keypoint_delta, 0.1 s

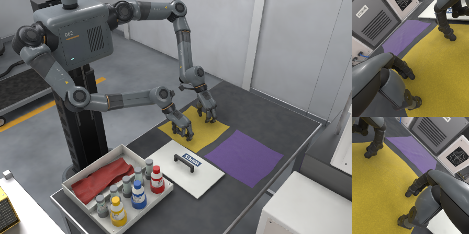R 29 1023 1142, 2 100 -1, 84 -2 -55, 53, tips 17 5 123, 25 65 125, 6 83 125, -13 40 67. L 142 1023 1262, 1 100 -1, -59 1 80, 47, tips 16 -10 123, 25 -66 124, 6 -82 124, -13 -40 65. Base. Camera 1039, 0 63 78, 100 0 0

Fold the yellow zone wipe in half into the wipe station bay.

R501504499509500493486502508t501512500i500493498m500495499r500500499 L501505500524499468477500532t502471495i499513496m500511498r500500497
